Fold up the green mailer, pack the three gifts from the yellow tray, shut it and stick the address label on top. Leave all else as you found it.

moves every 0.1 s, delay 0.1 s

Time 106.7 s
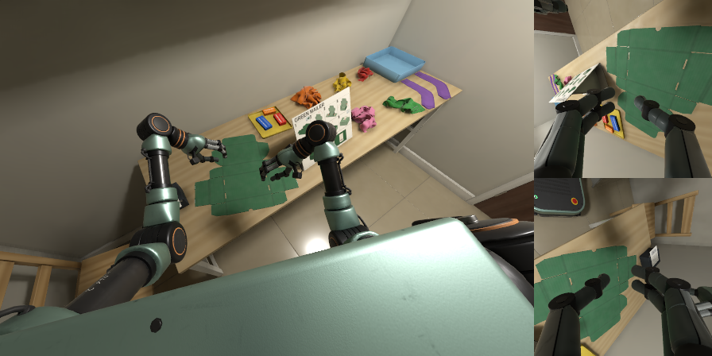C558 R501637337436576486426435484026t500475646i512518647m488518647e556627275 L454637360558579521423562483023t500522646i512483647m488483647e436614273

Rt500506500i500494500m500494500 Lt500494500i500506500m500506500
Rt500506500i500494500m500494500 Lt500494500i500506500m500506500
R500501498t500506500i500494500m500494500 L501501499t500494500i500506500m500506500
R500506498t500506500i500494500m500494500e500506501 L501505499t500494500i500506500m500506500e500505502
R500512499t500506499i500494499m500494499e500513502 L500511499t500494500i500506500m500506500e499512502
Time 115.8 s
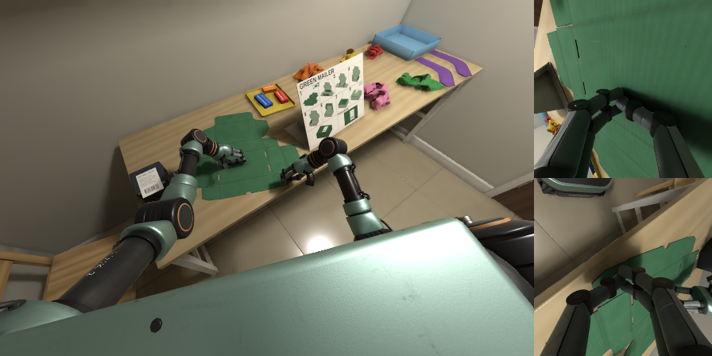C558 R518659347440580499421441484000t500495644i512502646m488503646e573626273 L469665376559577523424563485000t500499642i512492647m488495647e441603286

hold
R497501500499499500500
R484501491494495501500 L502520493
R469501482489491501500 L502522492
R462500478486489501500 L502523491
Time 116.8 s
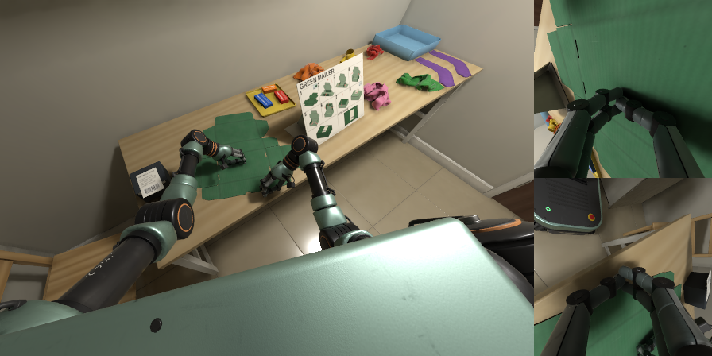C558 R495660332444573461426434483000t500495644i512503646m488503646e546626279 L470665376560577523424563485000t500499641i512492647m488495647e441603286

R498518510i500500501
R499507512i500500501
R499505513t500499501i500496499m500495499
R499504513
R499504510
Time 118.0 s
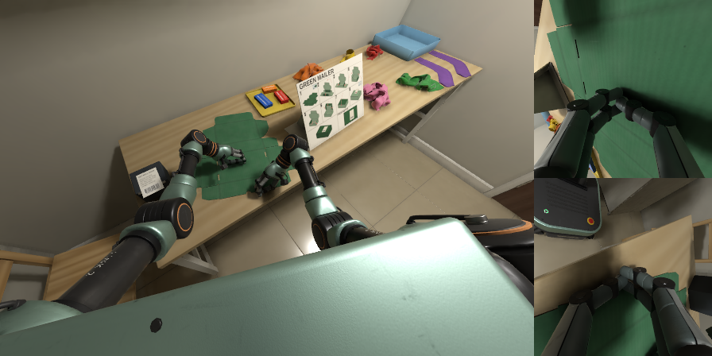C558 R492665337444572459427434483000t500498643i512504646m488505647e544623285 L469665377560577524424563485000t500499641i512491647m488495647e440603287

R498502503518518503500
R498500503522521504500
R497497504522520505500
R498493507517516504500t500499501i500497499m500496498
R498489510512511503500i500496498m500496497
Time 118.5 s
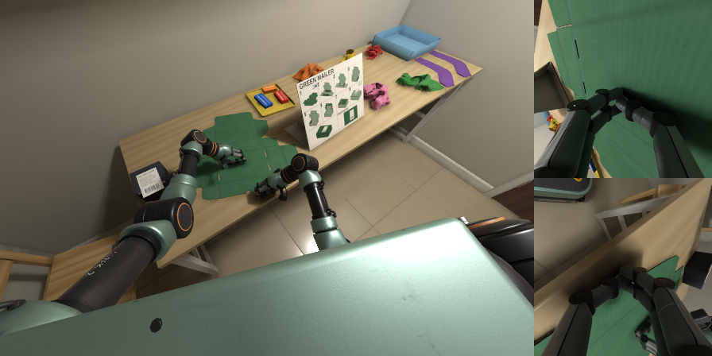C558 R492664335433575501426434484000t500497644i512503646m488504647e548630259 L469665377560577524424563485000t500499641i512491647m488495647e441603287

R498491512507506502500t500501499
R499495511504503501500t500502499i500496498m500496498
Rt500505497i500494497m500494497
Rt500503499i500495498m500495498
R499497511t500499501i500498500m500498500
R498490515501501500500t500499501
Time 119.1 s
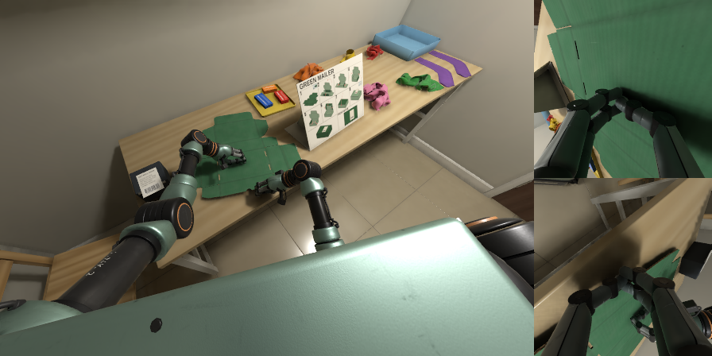C558 R492662335433574507426434483000t500497643i512503646m488503646e548630255 L469665377560577524424563485000t500499641i512491647m488495647e441603287

R497482520499499500500t500499500i500499499
R495478527497497499500t500498500i500500499m500499500 L503524489
R494480532495496499500t500499500i500500499
R493487536493495498500i500499499
R494492536491493498500
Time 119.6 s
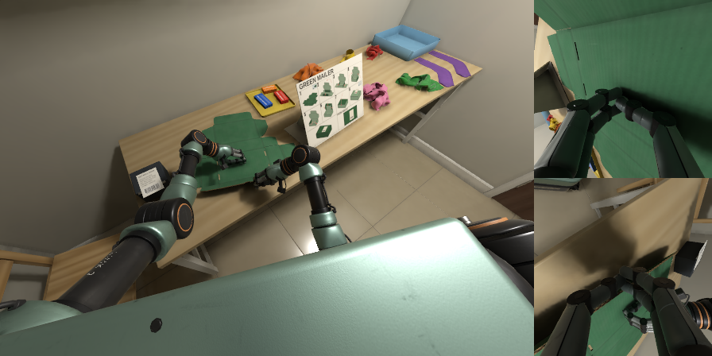C558 R490653343434575497427434483000t500495644i512503646m488504646e546627273 L469665377559577524424563485000t500499641i512491648m488495647e441603286

R494495533493494498500i500499500m500498499
R495500531496497499500
R495506529498499499500
R496510527
R497514525
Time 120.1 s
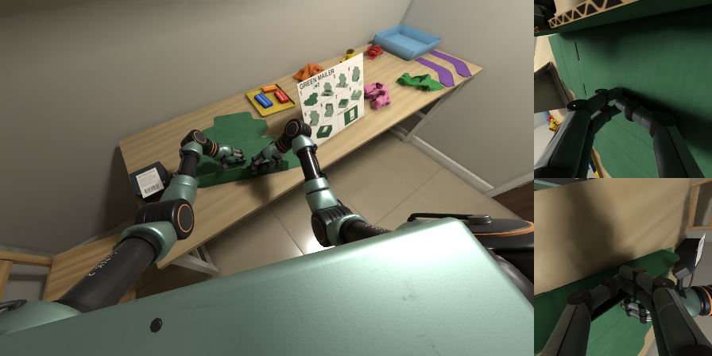C558 R487653358436575485426434483000t500495644i512503646m488504647e543619292 L470665376560577524424564485000t500498641i512490648m488494647e441603286

R498514522
R499509514
R501503507
R505496497
R510489487m500494498
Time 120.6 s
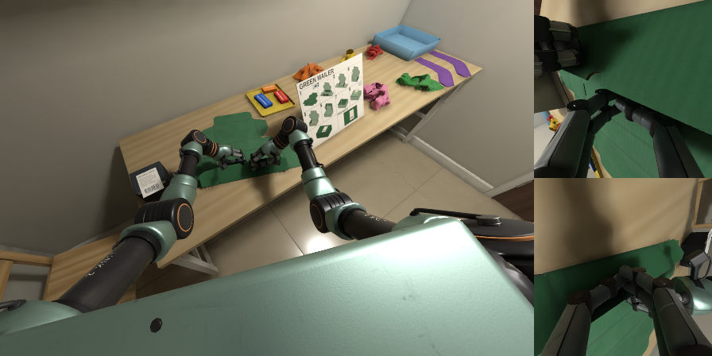C558 R487656363436575485427434483000t500495644i512503646m488507648e544618295 L469665377560577524424564485000t500498641i512490648m488494647e441603286

R515488479
R517491478
R519495480
R521498482
R523501484
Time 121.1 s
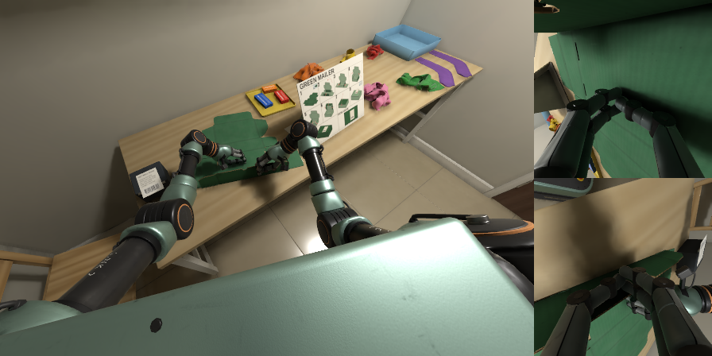C558 R494651353436576486426435483000t500495644i512503646m488504647e549623286 L470665376560577524424564485000t500498641i512490648m488494647e441603286

R525504488
R531510495502501499500t500501500
R535515501505503497500
R538518503506504496500
R536516504506504496500
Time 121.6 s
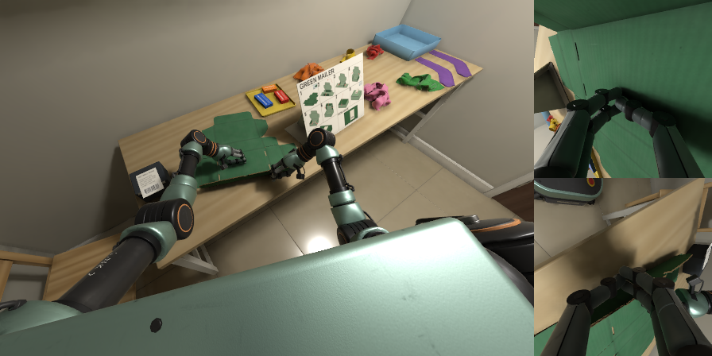C558 R511656348438578492424438482000t500495644i512503646m488504647e567626277 L469665376560577524424564485000t500498641i512490648m488494647e441603286

R522510503504503497500
R508504502
hold
hold
hold
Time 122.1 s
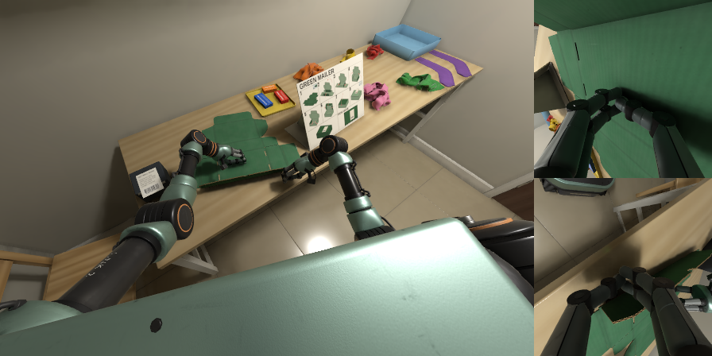C558 R519659349441581498421441482000t500495644i512503646m488504647e573625275 L469665376560577524424564485000t500498641i512490648m488494647e441603286

hold
R499501502
R499502503
hold
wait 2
R500501500 B500499501
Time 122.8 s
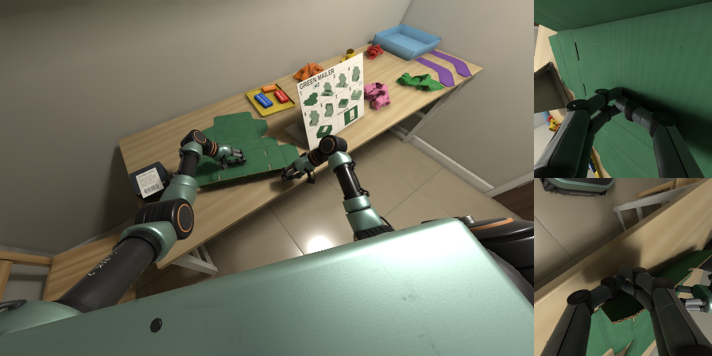C558 R519660350441581498421441482000t500495644i512503646m488504647e572625275 L469665376560577524424564485000t500498641i512490648m488494647e441603286

R499501499 L502524488 B501496502
R498501497499501500500 L501523487497502503500 B502492505
R497501496499502500500 L501523487 B502490507
R497501495 L500524487496502503500 B502489508
R496500495500501500500 L500524486497502502500 B503489507
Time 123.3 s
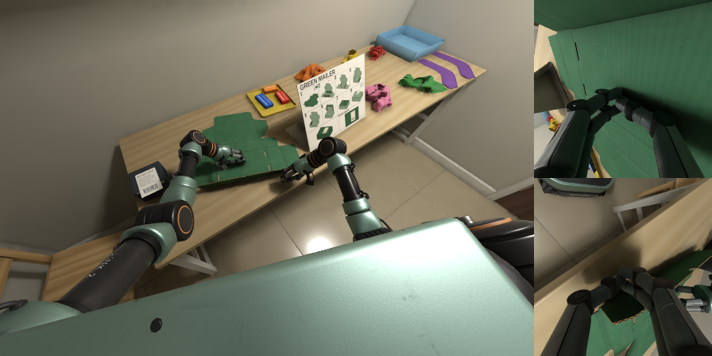C558 R518660347441581498421441484000t500495644i512503646m488504647e572626273 L469665375560577522424563487000t500498641i512490648m488494647e440604285

R496500497500501500500 L500524487497502502500 B502491505
L501524488 B501494503
R499501500
hold
hold
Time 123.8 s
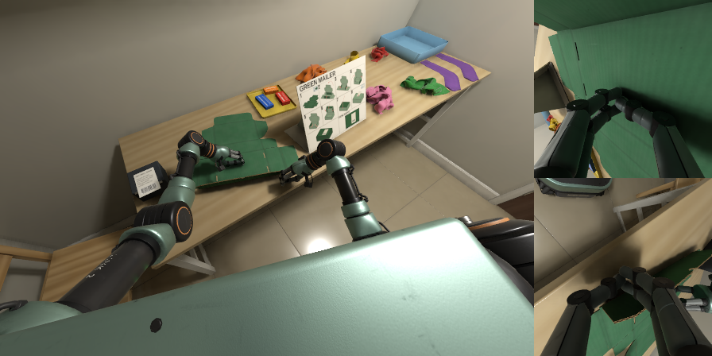C558 R517660346441581499420441485000t500495644i512503646m488504647e571627272 L468665374561577522424564488000t500498641i512490648m488494647e440605284

hold
hold
R502501515499499499500 L500508501500500500500
R503501529498497498500 L500514501
R500499534498497497500 L500516501
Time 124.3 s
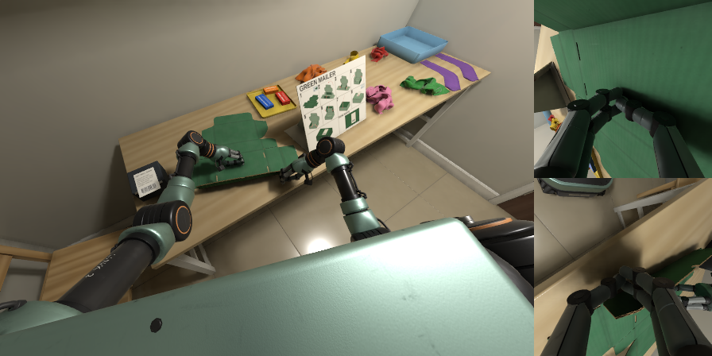C558 R517660352442581497420442484000t500495644i512503646m488504647e569625278 L468665375562575522425565488000t500499641i512492648m488495647e439604285

R496498533498497497500
R490497531496497498500
R483494530495497499500
R476494522497498499500
R471495514498499500500
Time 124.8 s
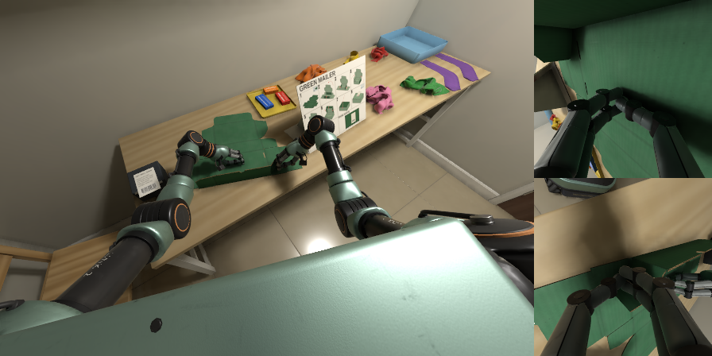C558 R511657366445582489419443483000t500495644i512503646m488503646e557618296 L468665375562575522425565488000t500499641i512491648m488495647e439603286

R469497505498499501500
R470499499498499502500
R472503493498499503500
R475505488497498503500
R479507485496498503500
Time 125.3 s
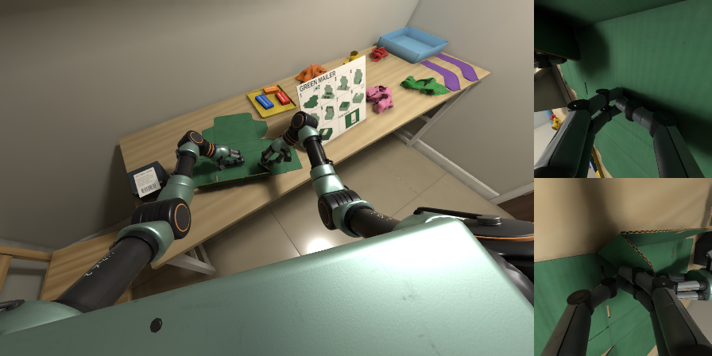C558 R496657364442580484422440483000t500495644i512502646m488504647e547617297 L468665375562575522425565488000t500499641i512491648m488495647e439603286

R483507485496498503500
R491505490
R498500498500500500500
R503486503503502498500
R506471507507505496500
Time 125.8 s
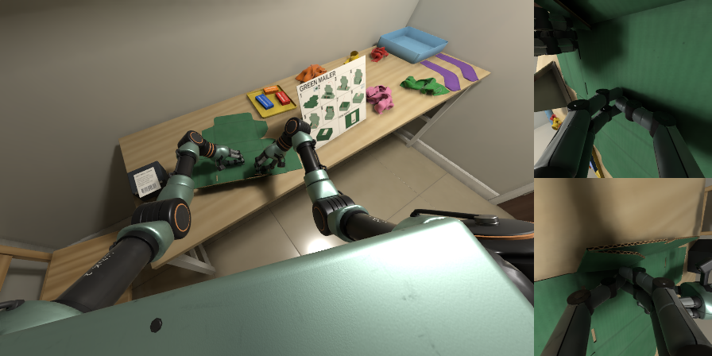C558 R492656360441579482423438483000t500495644i512503646m488504647e545618294 L468665375562575522425566489000t500499641i512491648m488495647e439603286

R506462514508506496500
R506462521507507496500
R512479526505515498500
R519498527503524500500
R524506527503528501500
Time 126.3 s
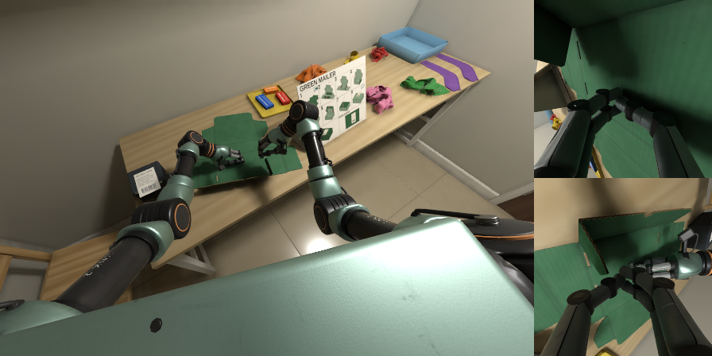C558 R498643371444583506417444496000t500495644i512503646m488504647e548619294 L468665375562575522425566489000t500499641i512491648m488495647e439603286

R524506527503529501500
R523507527503529501500
R522508529503529501500
R520512531503528501500
R518517533502527501500
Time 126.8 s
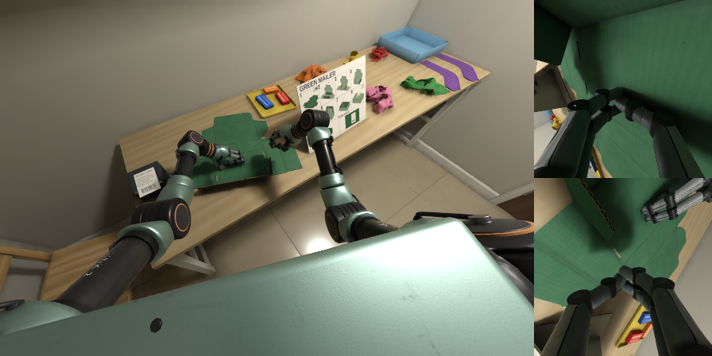C558 R510646387454580538427441536000t500495644i512503646m488504647e554621290 L468665375562575522425565489000t500499641i512491648m488495647e439603286

R515522535502525500500
R513524536502525500500
R512525536502524500500
R511523533503522500500
R506515520502514500500
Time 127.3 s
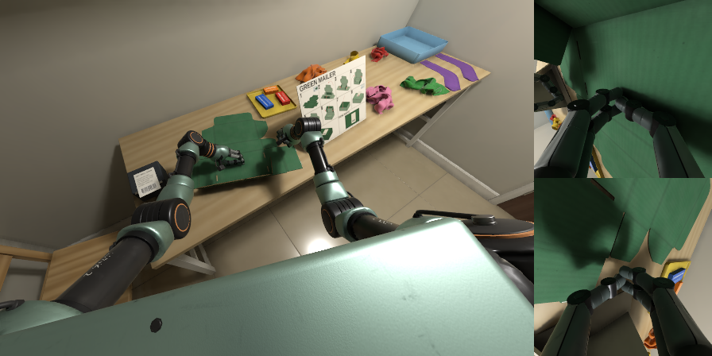C558 R518658405475578557450439561000t500495644i512503646m488504647e550619295 L468665375562575522425565489000t500499641i512491648m488495647e439603286

R502507508
hold
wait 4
R500502502
hold
hold
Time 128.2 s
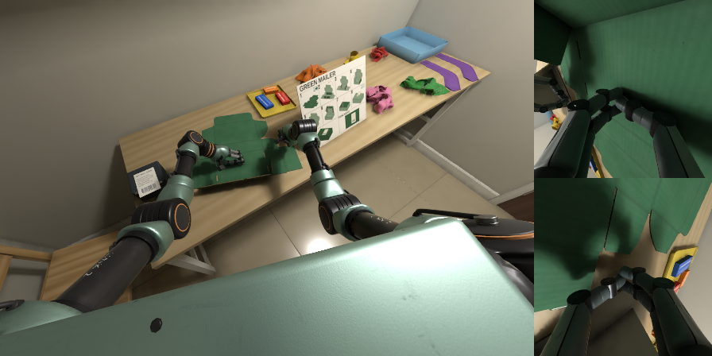C558 R519659407477578559453438563000t500495644i512503646m488504647e549618296 L468665375562575522425566489000t500499641i512491648m488495647e439603286

hold
R498514501 L500518498
R495524502 L500519498
R493520501
R492508501
R491507499t500507497i500492496m500491496
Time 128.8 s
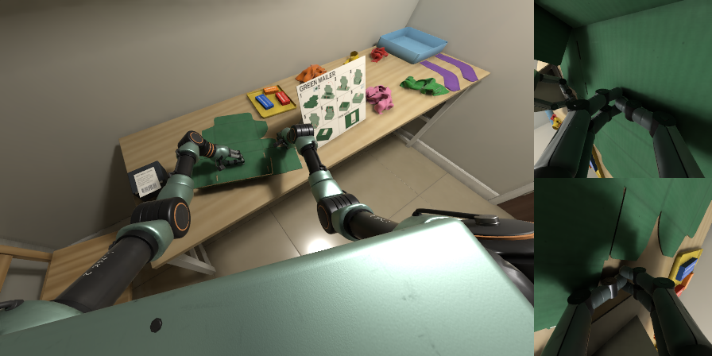C558 R517664408478577560453438563000t500497643i512504647m488504647e548618296 L468665376562575522425566489000t500498641i512491648m488495647e439603287

R490506499t500514492i500486492m500484492 L500519498
Rt500516490i500482491m500480490
R495506499t500513492i500485493m500485492
Rt500508496i500489496m500489495
Rt500505498i500492497m500493497
R496506499498499502500t500501500i500495498m500496498
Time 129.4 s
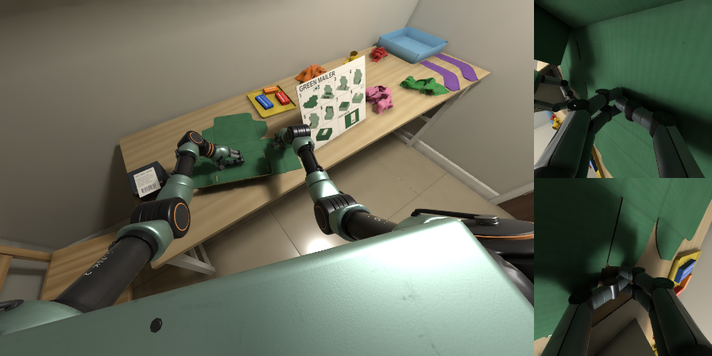C558 R515664407478577560453438563000t500498643i512502646m488501646e546618296 L467665376562575522425566489000t500498641i512491648m488495647e438603287

R497506499496499511500t500501500i500496499m500497499
R497504499494499520500t500501500
R497502499493499524500t500499501i500499499m500498499
R496499499493499524500
R492492499495500520500
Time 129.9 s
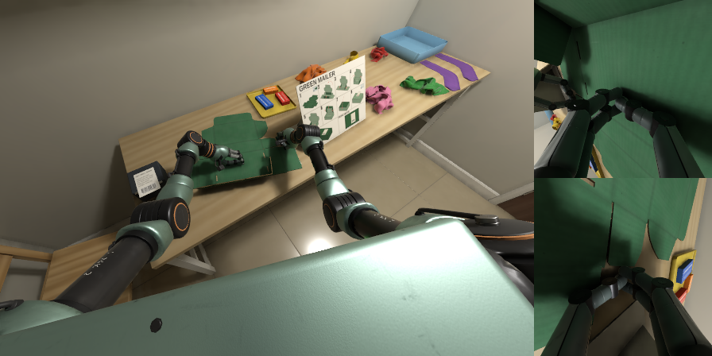C558 R516664407457572555471432567000t500497644i512503646m488503647e555617298 L467665375562575522425565489000t500498641i512491647m488495647e438603286

R487486498497500514500t500502499i500497498m500497498
R481483496498499506500t500504498i500496498m500496497
R475483495499498499500t500505498i500494498m500494497
R474483497501497493500i500495498m500495497
R474484498502495490500t500499501i500499500m500499500
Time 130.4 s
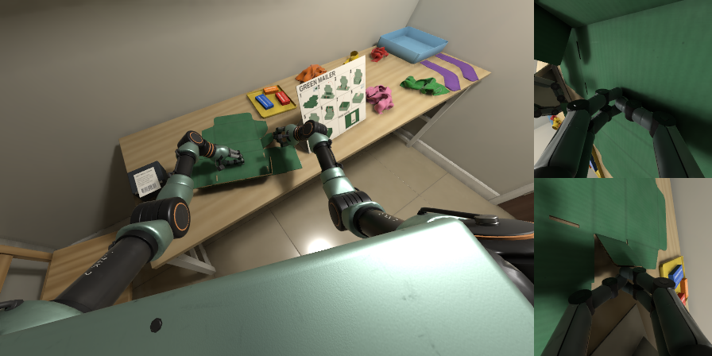C558 R509655405447567552479430569000t500497644i512503646m488503646e553617297 L468665376563575522426566489000t500498641i512491648m488495647e439603287

R474489498503491487500t500498501
R473494499503486485500i500500499m500499500
R471502499502482485500t500498500i500500499m500499499
R472510500500478486500
R475517501499476489500t500499500i500499500
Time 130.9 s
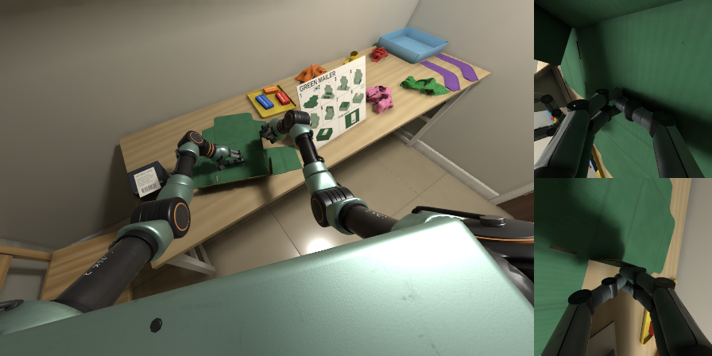C558 R495652403454577544447436556000t500496644i512504646m488503647e540612303 L468665376563575522426566489000t500498641i512491648m488495647e439603287

R479521502498475494500
R483524502497478497500
R487522502497483498500
R493515501498490499500
R498506501t500502499i500497499m500497499
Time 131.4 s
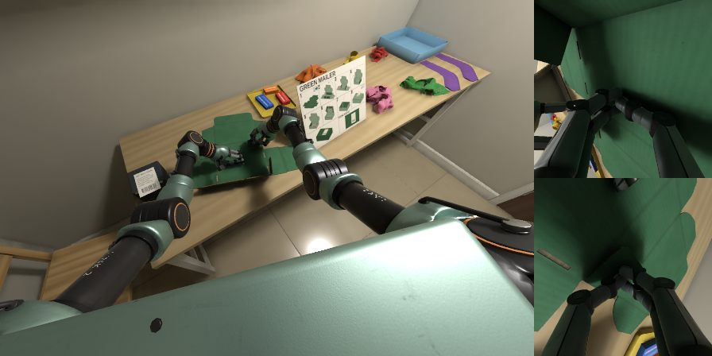C558 R485661402449582524425443534000t500496644i512503646m488503646e537599314 L468665375563575522425566489000t500498641i512491648m488495647e439603286

R505494502t500509496i500491496m500491496
R510483503499501499500t500514492i500487493m500487493
R516478503498502497500t500510495i500491495m500491495
R519476501498503495500t500501500i500500499m500499499
R523476497496505493500t500485503i500514501m500514501
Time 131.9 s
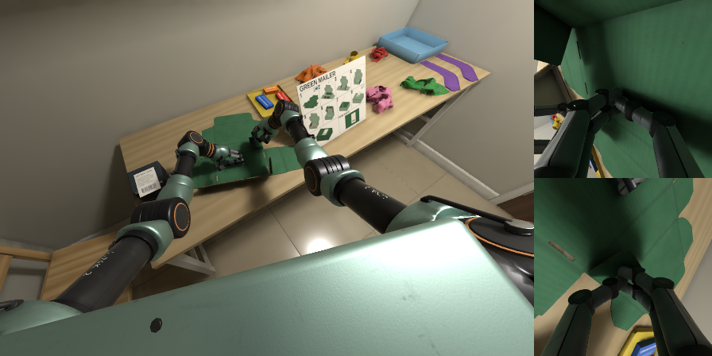C558 R490654403451584521422446533000t500498643i512502645m488502645e539600314 L468665375563575522426566489000t500498641i512491648m488495647e439603286

R524476495496506490500t500479502i500520501m500520501
R515483496504497487500t500482502
R502490499514485486500t500490501
R495495499519478485500m500504500
R495497498520477485500
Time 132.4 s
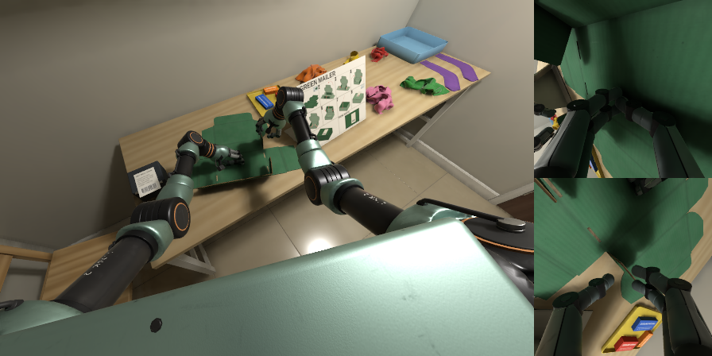C558 R497645400466590526413459526025t500479645i512521646m488521647e538605310 L468665375563575522426566489000t500498641i512491648m488495647e439603287

R495498495521476484500
R496499494519478485500
R498501496512486491500
R499502500505495496500
hold
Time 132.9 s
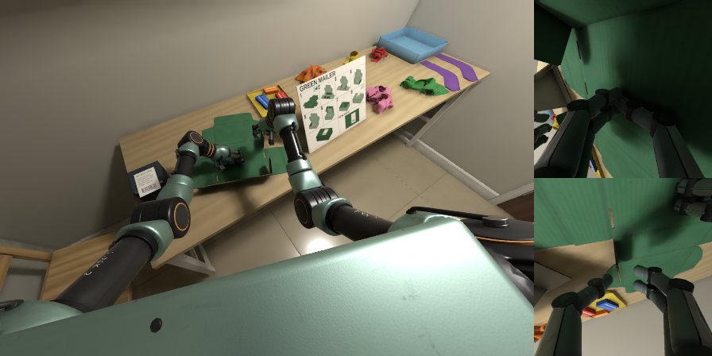C558 R496643397474585545404482479028t500477646i512522647m488522647e532613298 L468665376563575522426566489000t500498641i512491648m488495647e439603287

R500502503
hold
hold
R500502503
hold
R500502503
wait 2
R499512507
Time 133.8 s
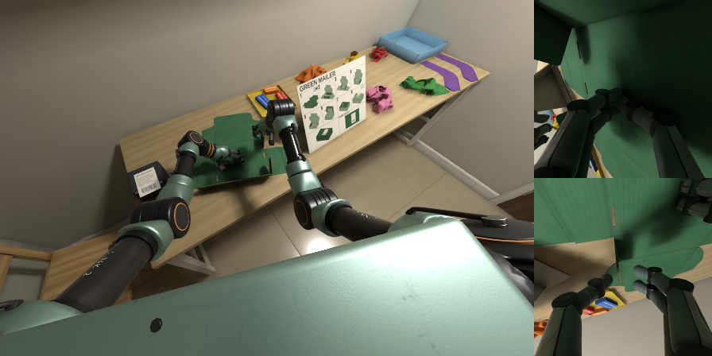C558 R495643398475585546404483479028t500477646i512522647m488522647e532613298 L468665375563575522426566489000t500498641i512491648m488495647e439603287

R498522511
R497527512
R497525512t500505500i500496500m500496500
R499516508t500506500i500495500m500495500
R500506504t500506500m500495500
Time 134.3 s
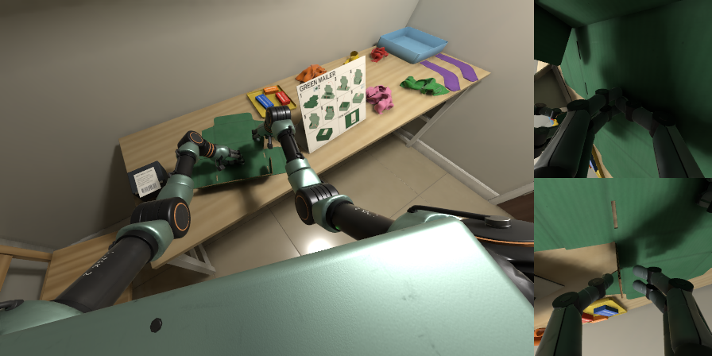C558 R494653402475585546404483479021t500481646i512520647m488519647e533611301 L468665375563575522426566489000t500498641i512491648m488495647e439603286

Rt500506500i500495500m500495500
Rt500506500i500495500m500495500
Rt500506500i500495500m500495500
Rt500506500i500495500m500495500
Rt500506500i500495500m500495500
